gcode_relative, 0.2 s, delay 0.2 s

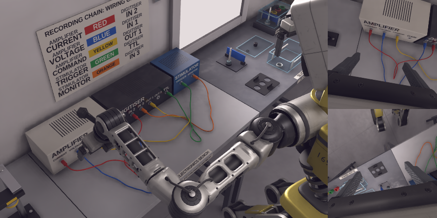R 340 -150 1088, 0 0 -100, 0 100 0, 110. L 342 617 967, 46 13 -88, 27 -96 0, 110. Base. Camera -405 785 1821, 64 -35 -69, -48 -88 0

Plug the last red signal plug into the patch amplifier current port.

M2
